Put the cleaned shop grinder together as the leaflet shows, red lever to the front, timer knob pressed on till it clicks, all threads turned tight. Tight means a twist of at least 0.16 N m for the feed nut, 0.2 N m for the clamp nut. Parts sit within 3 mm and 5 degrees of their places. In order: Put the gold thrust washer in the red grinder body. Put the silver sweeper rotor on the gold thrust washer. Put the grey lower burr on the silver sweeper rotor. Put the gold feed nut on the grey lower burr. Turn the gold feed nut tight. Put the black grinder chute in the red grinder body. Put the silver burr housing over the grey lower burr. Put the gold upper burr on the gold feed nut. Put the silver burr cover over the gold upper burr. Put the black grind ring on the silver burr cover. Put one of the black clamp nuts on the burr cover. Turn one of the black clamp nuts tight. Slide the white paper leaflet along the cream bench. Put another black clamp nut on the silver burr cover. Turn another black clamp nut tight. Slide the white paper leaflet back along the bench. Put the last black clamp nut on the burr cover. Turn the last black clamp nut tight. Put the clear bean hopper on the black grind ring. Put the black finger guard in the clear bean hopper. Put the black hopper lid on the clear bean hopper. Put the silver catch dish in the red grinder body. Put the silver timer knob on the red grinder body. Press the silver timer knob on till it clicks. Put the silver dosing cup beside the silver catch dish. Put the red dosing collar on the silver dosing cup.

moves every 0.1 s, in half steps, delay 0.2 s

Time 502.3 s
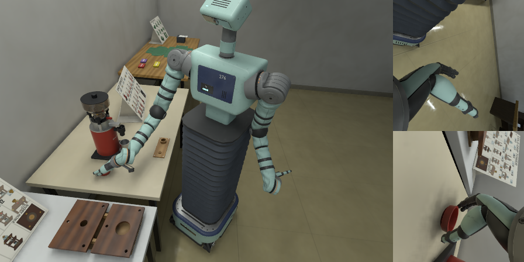C538 R386722441453570553425500434070t513498604i518580606m504580605e455658492 L636722445589493545521418446081t513510603i518411604m503410605e590661464

hold
hold
R500482500
R500468500
R499464502
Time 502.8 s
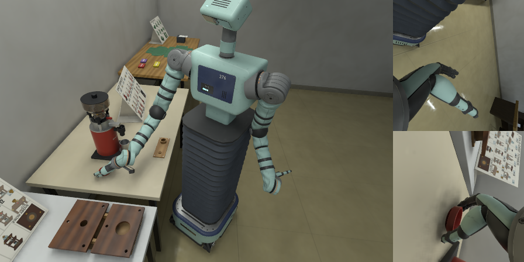C538 R386722441453571553425500434070t513498604i517580606m504580605e456658492 L636722445589493545521418446081t513510603i518411604m503410605e590661464

R500468503
R500480500
R500492500
hold
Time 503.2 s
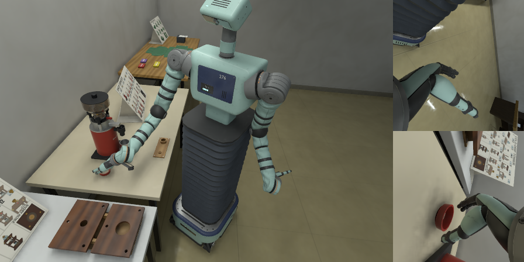C538 R386716441453571553425500434070t513498604i517580606m504580605e456659495 L636722445589493545521418446081t513510603i518411604m503410605e590661464

hold
R512474497
R521458496
R514490498
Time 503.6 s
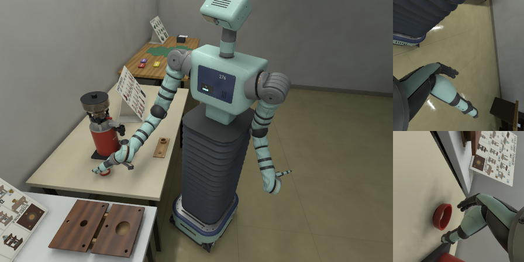C538 R387713441453571553425500434070t513498604i517580606m504580605e458659496 L636721445589493545521418446081t513510603i518411604m503410605e590661464

R506528499
R500526500
R500508500
hold
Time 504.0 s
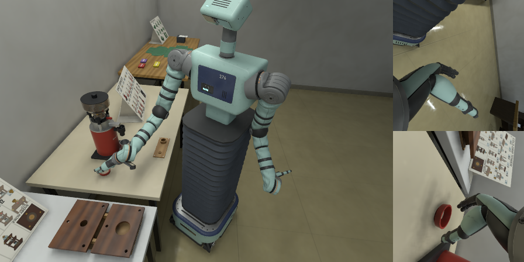C538 R388715441453570553425500434070t513498604i517580606m504580605e458659495 L636722445589493545521418446081t513510603i518411604m503410605e590661464

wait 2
R500496500
hold
R500496500
R500496500
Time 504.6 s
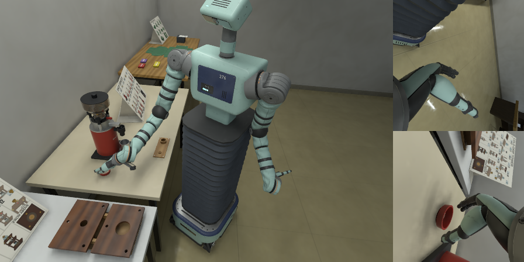C538 R388715441453571553425500434070t513498604i517580606m504580605e458659495 L636722445589493545521418446081t513510603i518411604m503410605e590661464

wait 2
R515492494500492500500
R531488483500484500500
R543486477500476500500e509508527
R553482473500470500500e510508533
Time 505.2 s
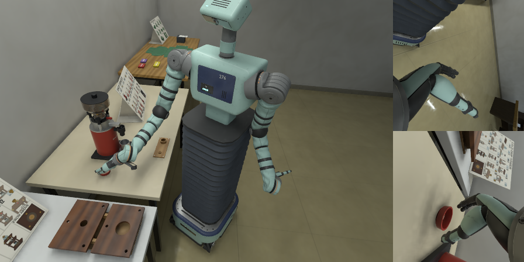C538 R391714439450571550429500429070t513498604i517580606m504581605e460660497 L636722445589493545521418446081t513510603i518411604m503410605e590661464

R558482471500470500500e511508531
R558482471500470500500
R553488473500470500500
R545498477500474500500
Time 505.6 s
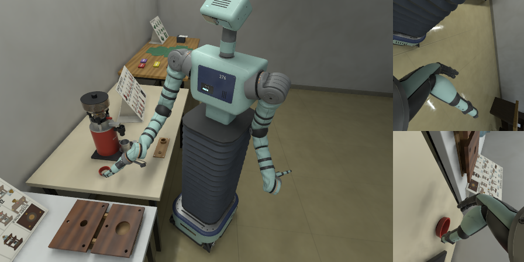C538 R404711432440570537447500415070t513498604i517580606m504581605e462662504 L636722445589493545521418446081t513510603i518411604m503410605e590661464

R525516487500484500500
R506530495
R500522500
hold
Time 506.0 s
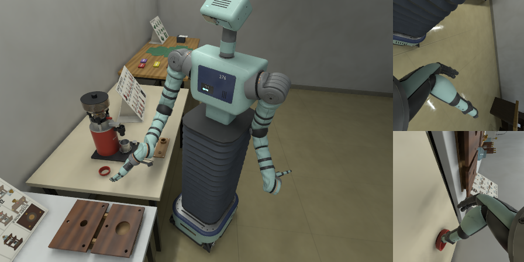C538 R410714428435570530458500409070t513498604i517580606m504581605e463662505 L636722445589493545521418446081t513510603i518411604m503410605e590661464

hold
hold
R487494507500508500500
R471490515500516500500
R456486522500524500500
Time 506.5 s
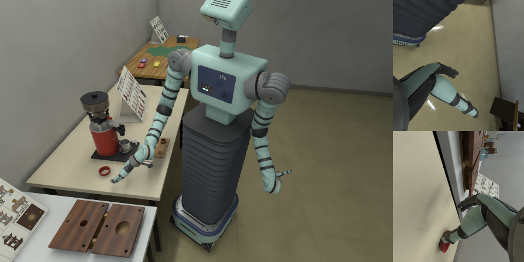C538 R409715429436570530458500409070t513498604i517580606m504580605e463662505 L636722445589493545521418446081t513510603i518411604m503410605e590661464

R447482527500530500500
R444482530500532500500
R444482530500532500500
R448486528500530500500e481490475
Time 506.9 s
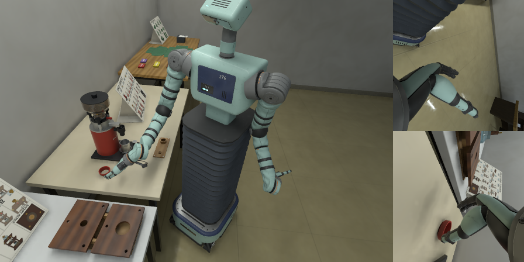C538 R399712434443571542441500419070t513498604i517580606m504580605e462662501 L636722445589493545521418446081t513510603i518411604m503410605e590661464

R455496526502526501500
R472514517502514501500
R492528504500504500500
R500520500
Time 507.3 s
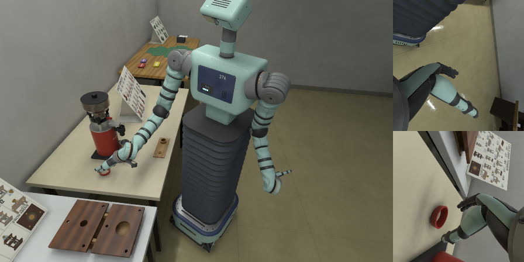C538 R389711440453571553425500433070t513498604i517580606m504581605e458660496 L636722445589493545521418446081t513510603i518411604m503410605e590661464

hold
hold
hold
hold
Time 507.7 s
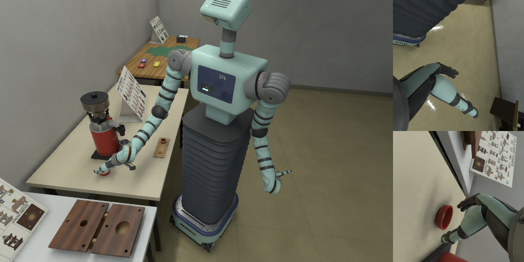C538 R388715441453571553425500434070t513498604i517580606m504581605e458659495 L636722445589493545521418446081t513510603i518411604m503410605e590661464

R493510502
R486524505
R489528504
R496526502
R502514501
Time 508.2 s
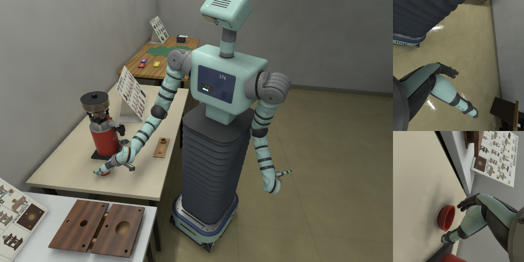C538 R386719441453570553425500434070t513498604i517580606m504580605e456658493 L636722445589493545521418446081t513510603i518411604m503410605e590661464

R503502500
hold
hold
Rt500505500i500496500m500495500
